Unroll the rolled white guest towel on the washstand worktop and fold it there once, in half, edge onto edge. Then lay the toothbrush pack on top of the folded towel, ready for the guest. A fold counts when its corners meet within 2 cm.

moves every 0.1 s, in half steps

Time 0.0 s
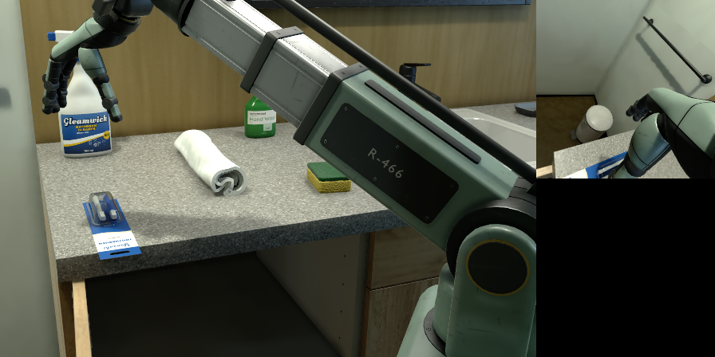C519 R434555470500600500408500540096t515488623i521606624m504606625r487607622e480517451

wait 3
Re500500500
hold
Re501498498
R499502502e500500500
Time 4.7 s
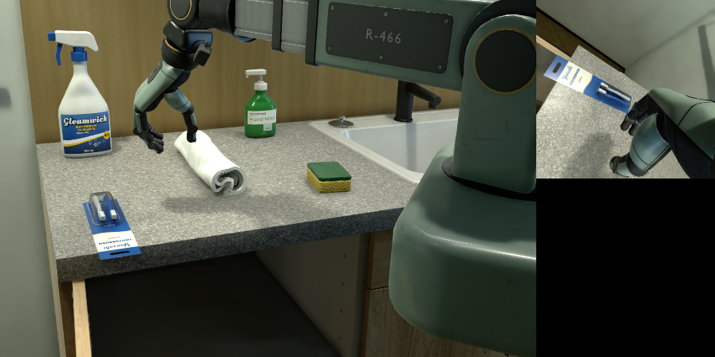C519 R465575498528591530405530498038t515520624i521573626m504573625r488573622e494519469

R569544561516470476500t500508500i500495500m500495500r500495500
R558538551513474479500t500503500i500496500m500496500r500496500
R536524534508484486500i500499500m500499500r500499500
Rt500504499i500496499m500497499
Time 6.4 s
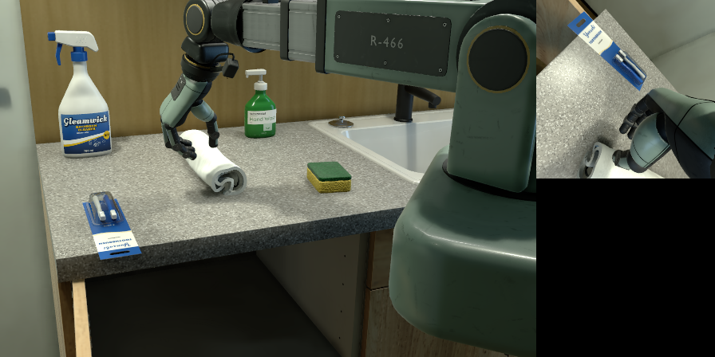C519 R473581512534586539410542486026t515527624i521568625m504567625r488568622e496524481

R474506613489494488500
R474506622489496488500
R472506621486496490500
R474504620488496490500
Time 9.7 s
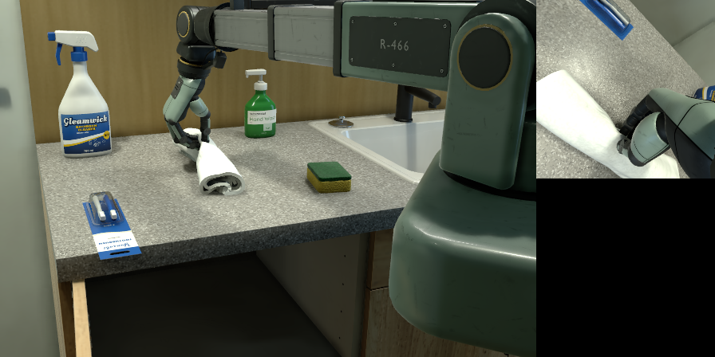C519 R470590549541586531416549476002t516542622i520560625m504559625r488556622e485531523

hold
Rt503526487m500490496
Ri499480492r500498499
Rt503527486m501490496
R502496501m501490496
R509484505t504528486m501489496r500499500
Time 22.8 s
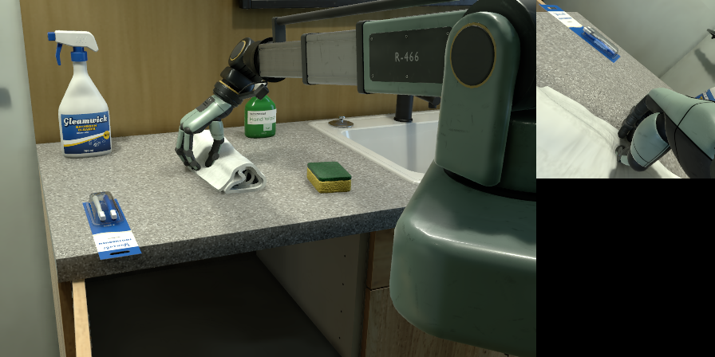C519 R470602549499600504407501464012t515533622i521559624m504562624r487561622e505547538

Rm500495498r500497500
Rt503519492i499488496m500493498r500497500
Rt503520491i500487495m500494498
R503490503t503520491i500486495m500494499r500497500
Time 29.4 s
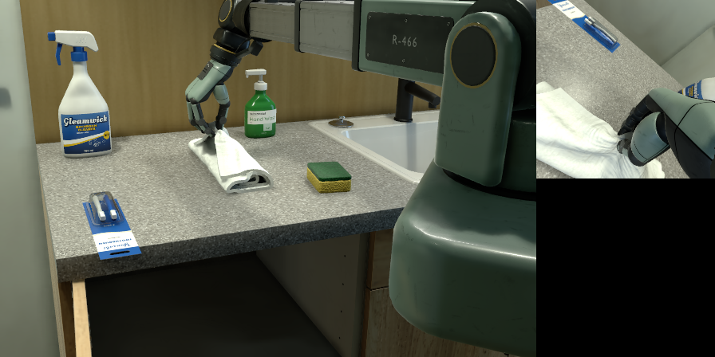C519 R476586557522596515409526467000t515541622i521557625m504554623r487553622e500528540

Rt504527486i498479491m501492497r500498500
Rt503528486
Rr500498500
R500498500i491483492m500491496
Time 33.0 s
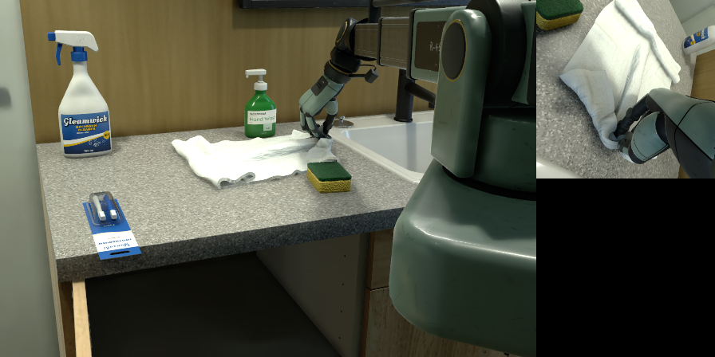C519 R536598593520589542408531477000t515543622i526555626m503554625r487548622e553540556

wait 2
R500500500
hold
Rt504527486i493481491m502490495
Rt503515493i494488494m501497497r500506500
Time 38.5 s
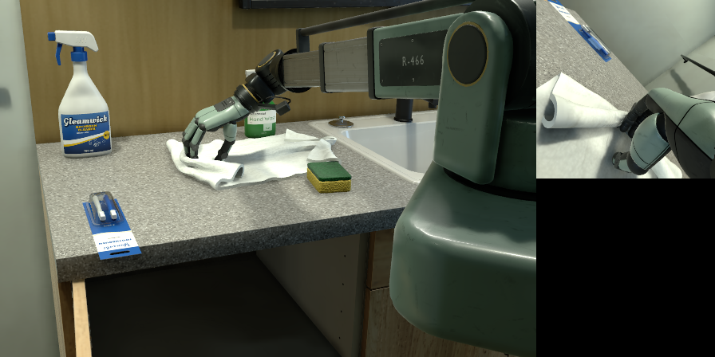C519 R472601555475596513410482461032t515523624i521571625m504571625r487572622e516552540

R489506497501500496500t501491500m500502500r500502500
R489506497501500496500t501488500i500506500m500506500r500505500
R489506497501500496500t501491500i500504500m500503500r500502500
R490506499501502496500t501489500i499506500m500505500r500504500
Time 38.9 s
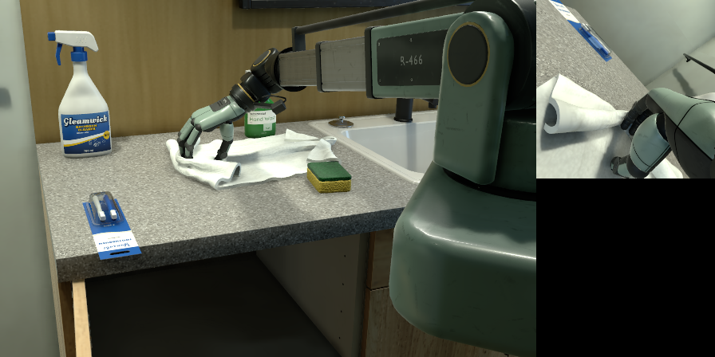C519 R470601554477596513409484461044t515517624i521576625m504576625r487576622e514551539

R490506499501502496500i500503500
R490506499t502488500i500505500m500505500r500506500
R490506497t502490501i500501500m500502500r500503500
R492506498501500498500t502488500i500504500m500504500r500505500
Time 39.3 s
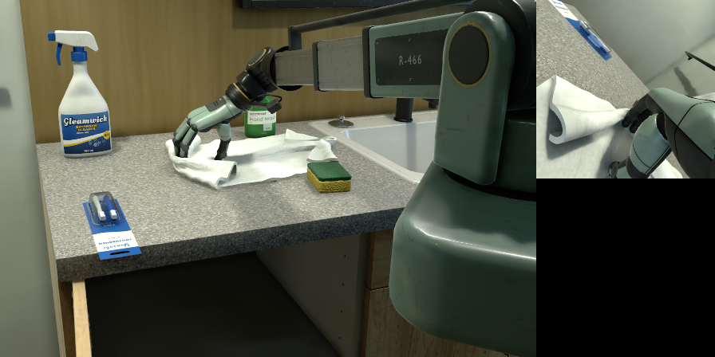C519 R469601554479597514409486462054t515511624i521580625m504580625r487580622e512551538

R492506498t502490500
R492506498501500498500t502488500i500506500m500506500r500506500
R490506497499500498500t502490500i500503500m500503500r500503500
R490506497t502488499i500505500m500506500r500505500
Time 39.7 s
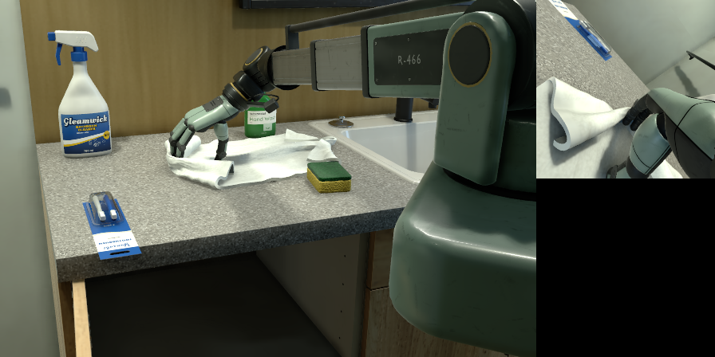C519 R467601553480597515409487461066t514504624i521585625m504585625r487586622e511550537

R490506499t503491499m500503500
R492506500501500498500t503489499i500506500m500506500r500506500
R492506500t503492499m500503500r500504500
R492506498t503490499i500508500m500506500r500506500
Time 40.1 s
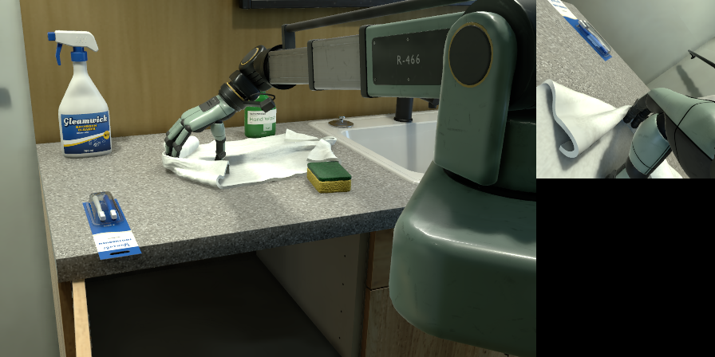C519 R466601553481597515409488461079t515496624i521591625m504591625r487591622e509550537

R492504498t503494499i500504500m500503500r500503500
R492504498t503492499i500505500m500506500r500505500
R492504498t503495500i500502500m500503500
R490504497500502500500t503494499i500505500m500506500r500506500
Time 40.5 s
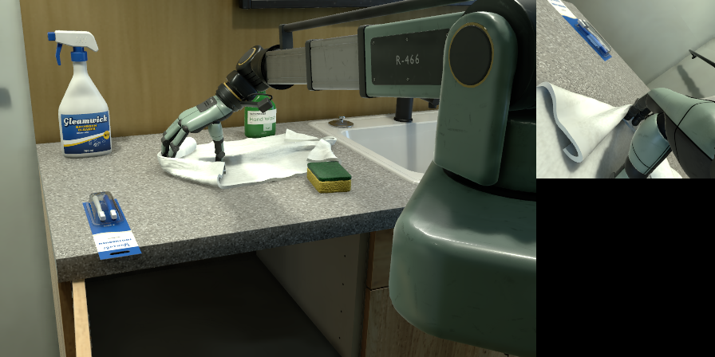C519 R465601552481597515409488461090t515491623i521596625m504596625r487596622e508550537

R490504497t503498500i500502500m500502500r500503500
R490504497t503496498i500504500m500505500r500505500
R492502498t503494498i500506499m500507500r500507500
R494502498t503495498i500508498
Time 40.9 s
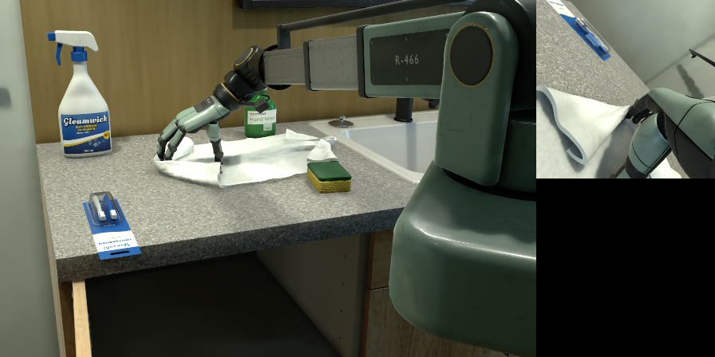C519 R464601552482597515408489462096t516485622i521602625m504602625r487603622e507550536

R496502499t502498499i500505499
Rt502501500i500502500
Rt501503501
Rt504504502
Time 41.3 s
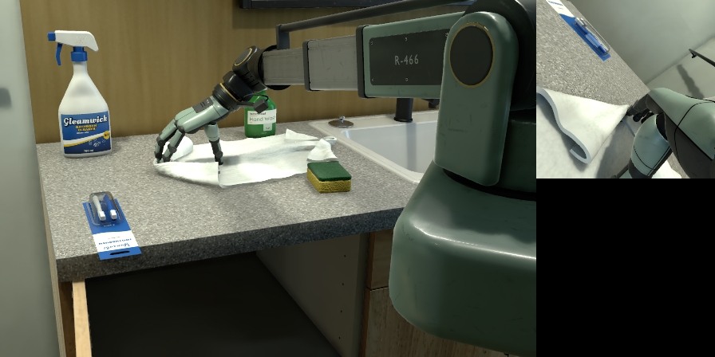C519 R463601552482597515408489462096t516484621i521606624m504606625r487607622e507550536

Rt504505502
R498496499499500498500t500512504i500498501m500498500r500498500
R498478499502502488500t499515503i500494501m500494500r500495500
R501458498504502478500t498516502i500491500m500491500r500492500
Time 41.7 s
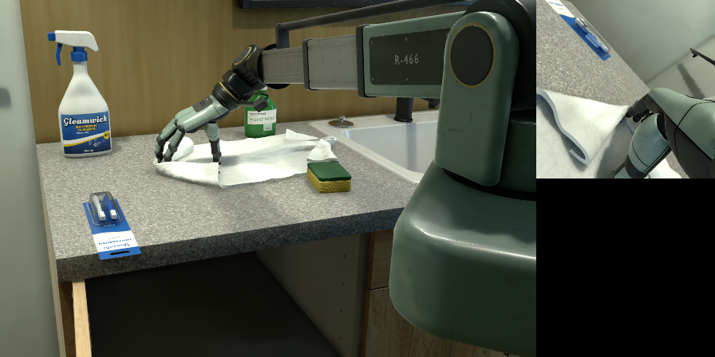C519 R463601552483597515408490462095t516492624i521601626m504603625r487604622e506549536

R517444493507502469500t499513500i500490500m500490500r500490500
R539442489509504463500t499510500i500491500m500490500r500489500
R563454484511504457500t500510500i500490500m500489500r500489500
R579466480509504457500t500511500i500490500m500489500r500489500
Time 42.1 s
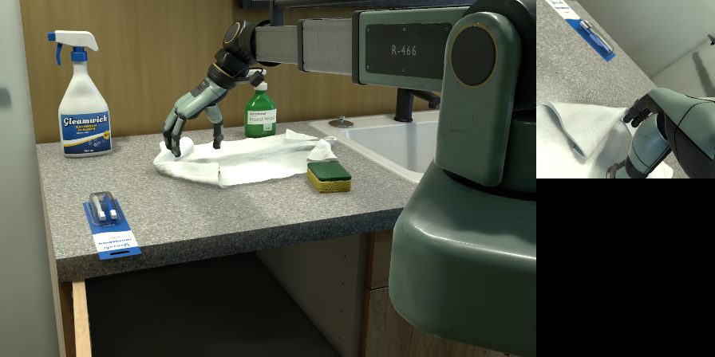C519 R469592551502598520407509464066t515508625i521588626m504590625r487591622e503537532

R581478481508504459500t500511500i500489500m500489500r500490500
R570484484506504466500t500510500i500489500m500489500r500490500
R545490491505502476500t500509500i500489500m500489500r500489500
R523494494t500503500i500495500m500490500r500489500
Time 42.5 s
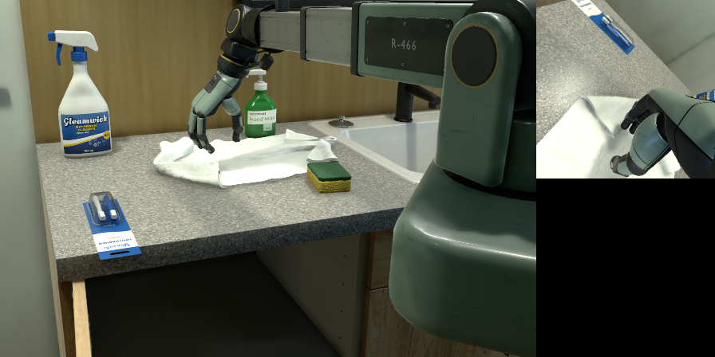C519 R481589548522595524410529466040t515520625i521575626m504576625r487577622e505531527

Rt500502500i500495500m500495500r500495500
Rt500499500i500498500m501500500r500496500
Rt501514497i500491498m500497499
Rt500501500i500499500m500498500
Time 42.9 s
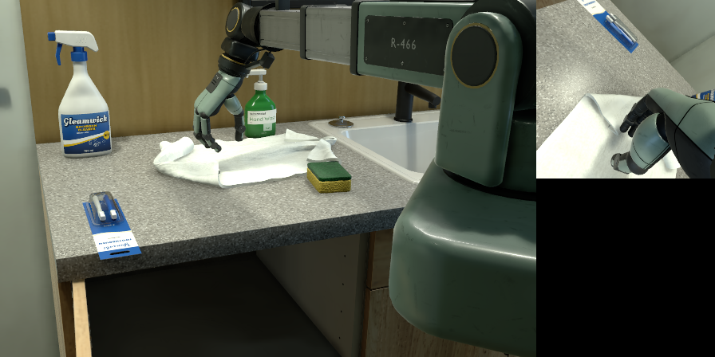C519 R482589548524594524411531466031t515524624i521569625m504571625r487570622e505531526

R510510501500498500500t500503500i500498500
R529526502500492500500t499495501i500503501
R537546503500490500500t500498500
R531562501
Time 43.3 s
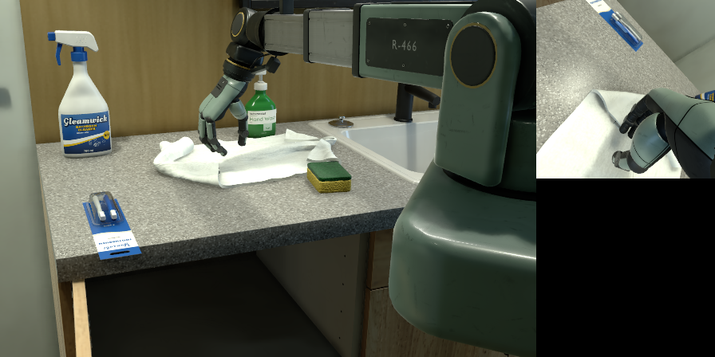C519 R486592548523594525412531464029t515525624i521569626m504569625r487570622e508533527

R507556490
R482538478
R460516465
R448504459
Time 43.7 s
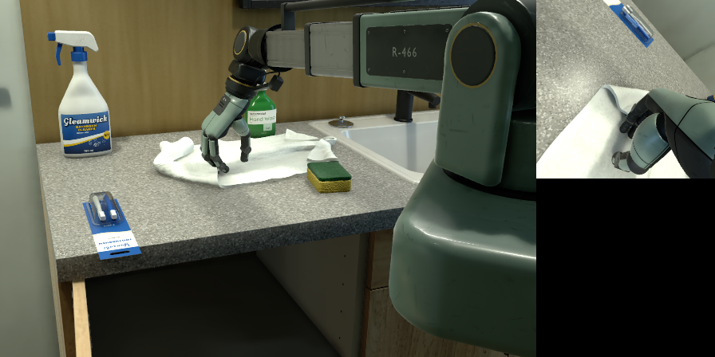C519 R486599546523594525413531462030t515524624i521569626m504569625r487570622e507540524

R444502456
R444500456
R444500456
R444500456
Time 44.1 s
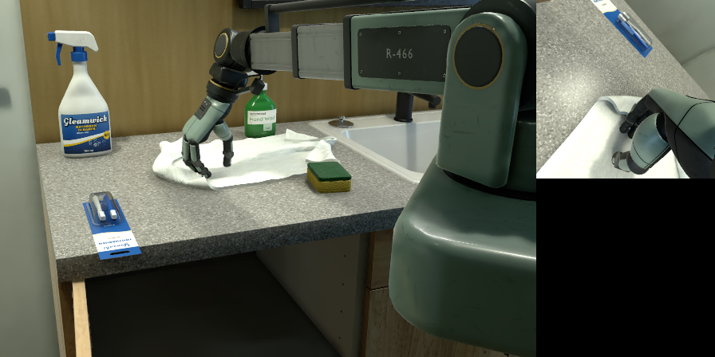C519 R476600539523594526413532462030t515524624i521569626m504569625r487570622e500540518

R444500458
R444500458
R444500458
R444500456m500501500
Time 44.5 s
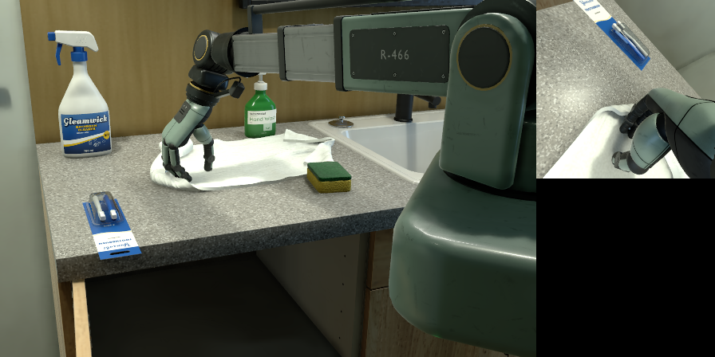C519 R467600532523594526413532462029t515524624i521569626m504569625r487570622e492540512

R446500457
R444498458
R444498458
R444498458
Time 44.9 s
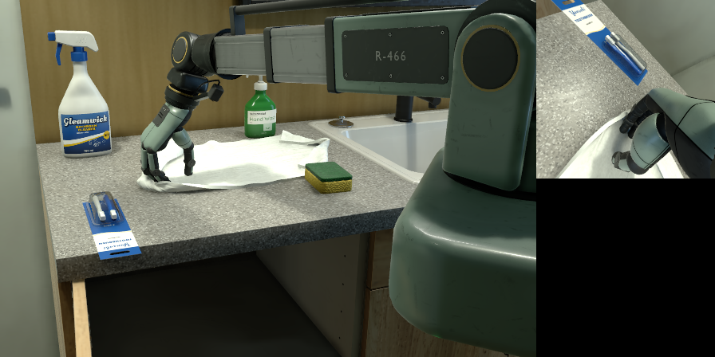C519 R460600526523594526413531462029t515524624i521569626m504569625r487570622e485540506

R446500458
R448500459t500499500i500499500r500499500
R457486470501506504500t500503500i500496500m500497500r500495500
R474464484500514513500t500504500i500495500m500495500r500494500
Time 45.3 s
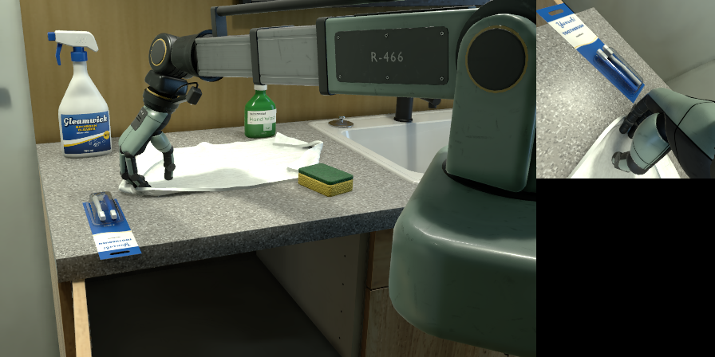C519 R450600518523594526413531463028t515525624i521567626m504568625r487568622e478540501

R491446502500526521500i500495500r500494500
R502438515498532527500t500504500i500496500m500495500
R507444531497536530500t500503500
R511458545497536530500t500503500
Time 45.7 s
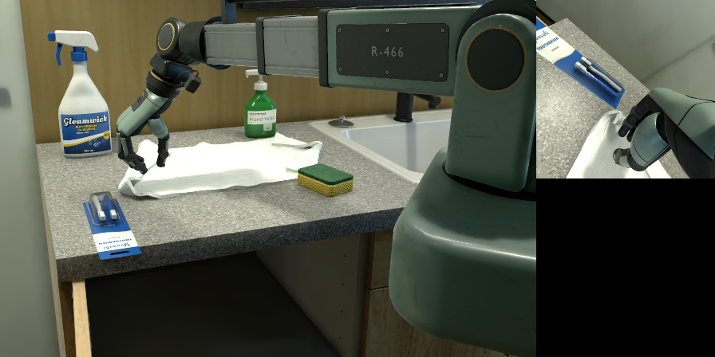C519 R449591519514596522405520477017t515530624i521562626m504562625r487562622e483534499

R516474559499538531500i500497500r500497500
R518488570499538531500t500507498i500494498m500498499r500494500
R520496577499538531500t500501500i500501500m500500501r500500499
R522502580499538531500i500503500m500500501
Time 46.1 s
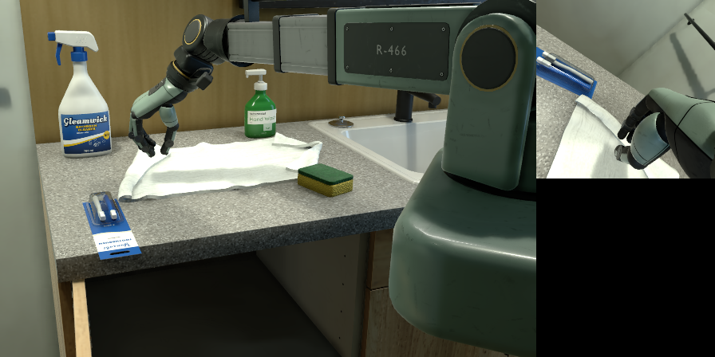C519 R451588529502598519400502498010t515534623i521558625m504561625r487558622e493534504

R522504580500536529500m500501500
R524504580500538529500i500501500
R524502580500536529500
R522504580499538531500
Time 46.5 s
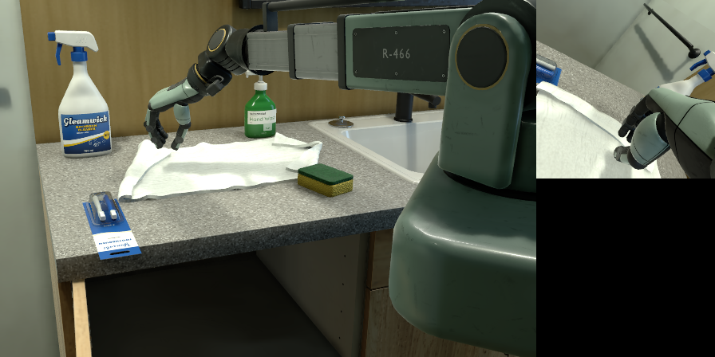C519 R454588542489598519403486518014t515532624i521561625m504561625r487562621e500539510

R522504580499538531500
R522504580499538531500
R524504580500538529500
R522504580500538529500
